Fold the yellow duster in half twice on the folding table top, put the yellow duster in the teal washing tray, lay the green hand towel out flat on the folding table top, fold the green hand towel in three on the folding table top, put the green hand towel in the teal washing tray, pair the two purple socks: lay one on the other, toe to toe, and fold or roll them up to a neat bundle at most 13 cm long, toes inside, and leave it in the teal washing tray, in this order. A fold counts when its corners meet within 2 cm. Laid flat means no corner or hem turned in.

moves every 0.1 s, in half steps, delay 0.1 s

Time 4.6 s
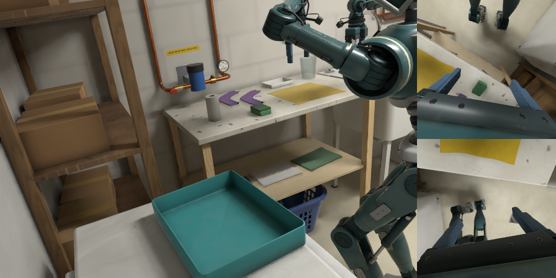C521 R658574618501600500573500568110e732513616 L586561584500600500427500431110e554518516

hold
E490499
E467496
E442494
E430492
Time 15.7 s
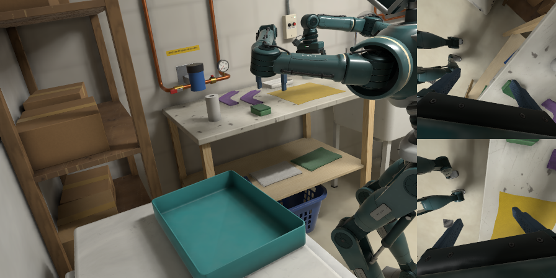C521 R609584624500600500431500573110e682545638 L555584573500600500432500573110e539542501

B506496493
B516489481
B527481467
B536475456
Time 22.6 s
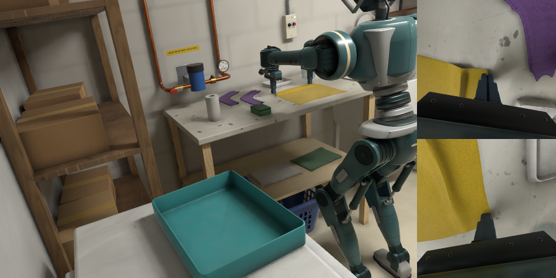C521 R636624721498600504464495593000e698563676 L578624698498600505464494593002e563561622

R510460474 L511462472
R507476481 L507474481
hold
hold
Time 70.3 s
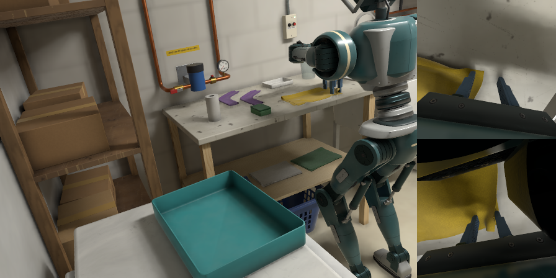C521 R651625658498600500594502534035e725561677 L654624687501600501594499535049e599563635

R519510507 L511508504
R519510507 L511508504
R517510507 L511508504e507498499
R515510506 L509508504e510498502
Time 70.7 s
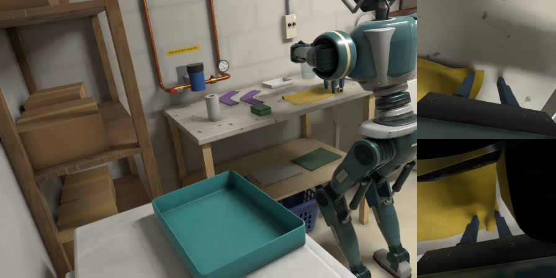C521 R654625659498600500594502534035e728561676 L655624687501600501594499535049e601563635

hold
hold
hold
hold
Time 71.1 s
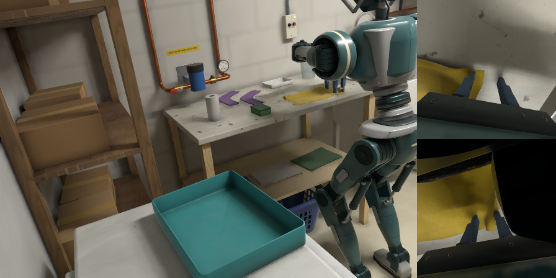C521 R655625659498600500594502534035e730561676 L656624688501600501594499535049e602562635

R504510501499500502500 L502500501
R504508501499500504500 L502490501
R506506502497500507500 L496472499
R504506501496500511500 L489456496499500502500
R502504501496500511500 L470456488
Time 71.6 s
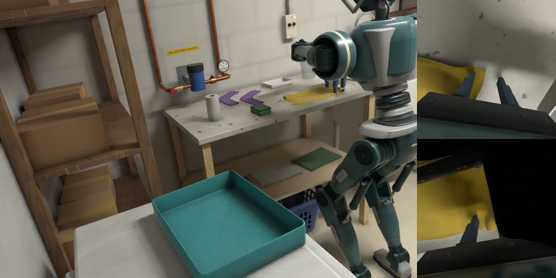C521 R656624659494600498594506534035e733561675 L656620687501600501594498535049e600559635

R502506501496500509500 L449464477
R500506500e510506496 L427474468e416478484
Re507500499 L412482460497500501497e406478475
L408488456
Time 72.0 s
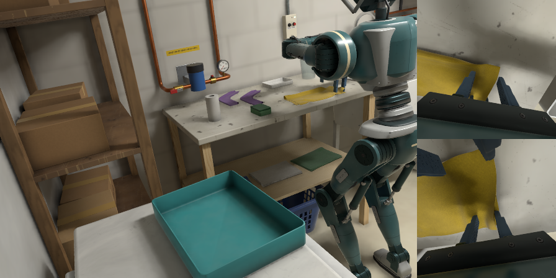C521 R656624659489599497594511533036e735562674 L645613683501600501594499535049e588555633

L406490454
L412494450
L422498443
L438504428e423496445
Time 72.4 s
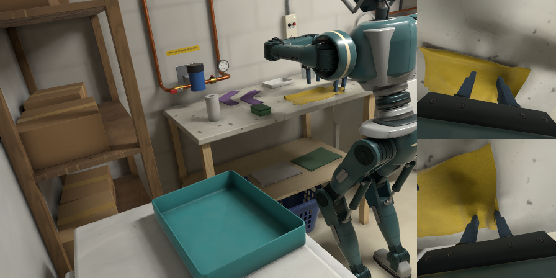C521 R656624659490599497594511534036e735561674 L625610672500600501594499535046e566554625

L452512416498500499496
L464516408
L472518404497500501497
L478518411
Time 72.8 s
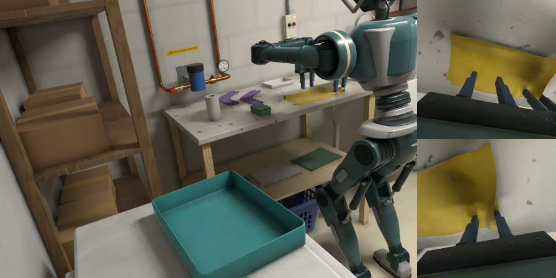C521 R656624659490599497594511533036e735561674 L613612652501600501594499535041e548554609

L482518422
L486514443
L492508467
L497504486
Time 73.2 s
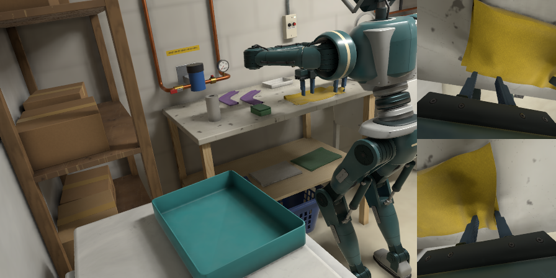C521 R656624659490599497594511534036e735561674 L609615637500600500594500535041e542556602

hold
L500502500500502500500
hold
hold
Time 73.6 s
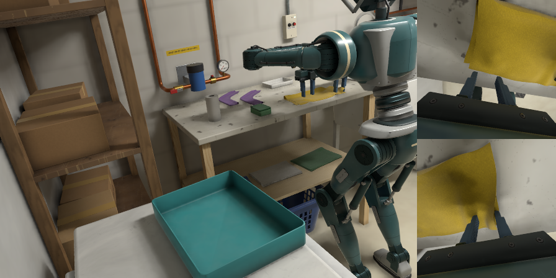C521 R656624659490599497594511533036e735561674 L609616636500600500594500534041e542556601

L500512500e498500499
L498526499e500506500
L498534499
L501538498
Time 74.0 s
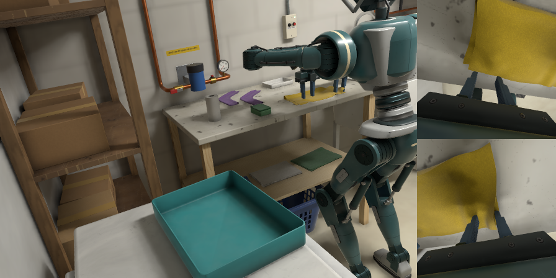C521 R656624659490599497594511533036e735561674 L608618635500600500594500534041e542557601

L500532500
L498520499
L497508501
L493506501
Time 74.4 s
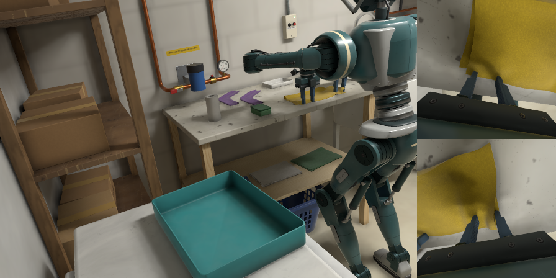C521 R656624659490599497594511534036e735561674 L608624635500600500594500534041e542560601

L488506502
L487506501
L487506501
L484506502
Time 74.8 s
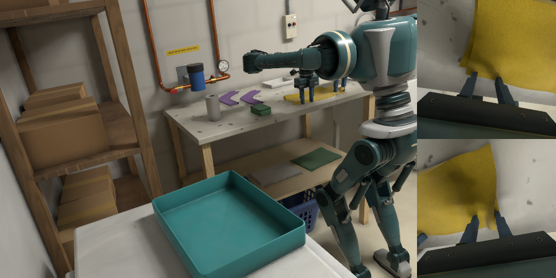C521 R656624659489599497594511534036e735561674 L607624635500600501594500534040e541560600

L487506501
L489506500
L493498501
L495488502
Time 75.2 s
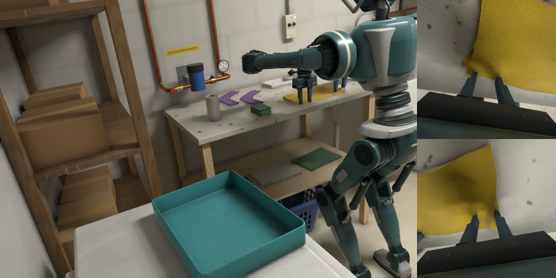C521 R656624659489599497594511534036e735561674 L605624635500600501594500534040e540560598

L498474506
L498462510
L498458527
L495460543
